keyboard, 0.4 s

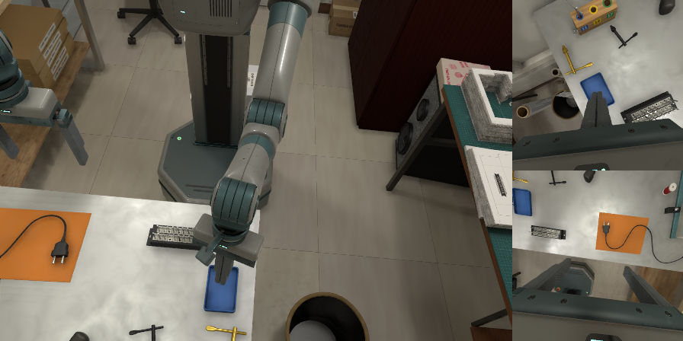R -374 632 448, 0 100 0, -100 0 7, 128. L -19 814 268, -8 98 -19, -93 -1 36, 1. Camera 892, 6 83 56, 100 -7 0

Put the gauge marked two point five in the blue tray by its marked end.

L> d2 f7 x1
